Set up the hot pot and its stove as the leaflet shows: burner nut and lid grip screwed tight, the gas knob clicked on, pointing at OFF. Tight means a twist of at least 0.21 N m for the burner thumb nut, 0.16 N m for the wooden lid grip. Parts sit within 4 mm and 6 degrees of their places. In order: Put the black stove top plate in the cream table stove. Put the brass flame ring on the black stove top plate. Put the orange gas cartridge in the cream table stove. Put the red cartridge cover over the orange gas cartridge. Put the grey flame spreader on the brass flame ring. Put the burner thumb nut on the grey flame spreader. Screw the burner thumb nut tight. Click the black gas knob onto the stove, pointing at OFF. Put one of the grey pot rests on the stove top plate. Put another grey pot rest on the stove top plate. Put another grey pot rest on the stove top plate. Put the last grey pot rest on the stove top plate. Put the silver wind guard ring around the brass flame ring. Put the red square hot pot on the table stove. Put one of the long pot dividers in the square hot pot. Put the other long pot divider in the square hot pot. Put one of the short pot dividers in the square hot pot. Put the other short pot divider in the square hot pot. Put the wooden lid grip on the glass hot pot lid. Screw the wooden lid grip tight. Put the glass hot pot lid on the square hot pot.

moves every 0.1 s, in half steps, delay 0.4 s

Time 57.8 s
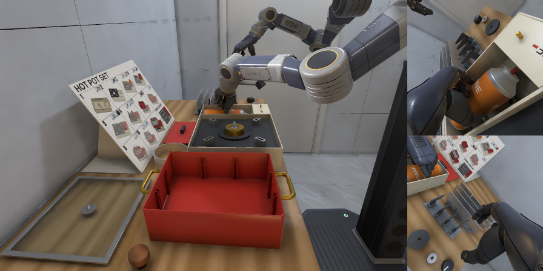C526 R542551538500600500402500478069t515505624i524588626m506588625r490540565l479539559e637531557 L514585471477597504487501401044t515493625i515412626m506457573r490460564l478460557e562530379

L489434484501472496500t499503499i499501500l501500501
L486462482499466494500t499493501i499504501
L485482484499464494500t499490502
L484492481500464497500t500492502i500503501
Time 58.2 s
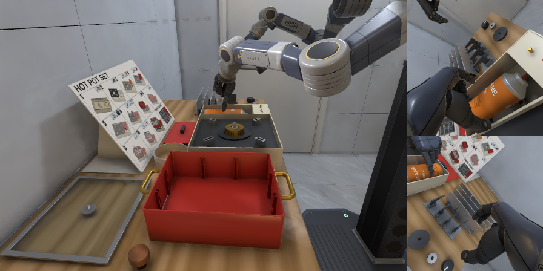C526 R542551538500600500402500478069t515505624i524588626m506588625r490540565l479539559e637531557 L514568469477597502492501400063t516508623i516403624m506457574r490460566l478460559e559523376

L486496479500464497500t500496501
L486498479501464496500
L486500482502464497500e499494494
L486500482502462497500
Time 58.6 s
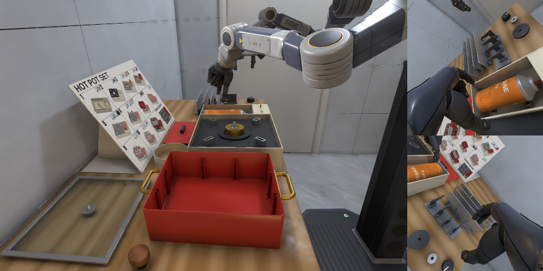C526 R542551538500600500402500478069t515505624i524588626m506588625r490540565l479539559e637531557 L510563465481598496520500402054t515500624i515407625m506457574r490460566l479460560e559520373

L484498481502462497500
L486498479502464497500
L486498479502464497500
L486500479502464497500
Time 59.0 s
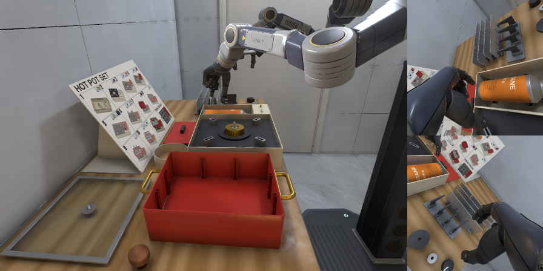C526 R542551538500600500402500478069t515505624i524588626m506588625r490540565l479539559e637531557 L506563461486599492550500413051t515499624i515408626m506457574r490460566l479460560e559519371

L484500481502464497500
L484498481502464497500e495494506
L486498479504464498500
L486498479503464500500
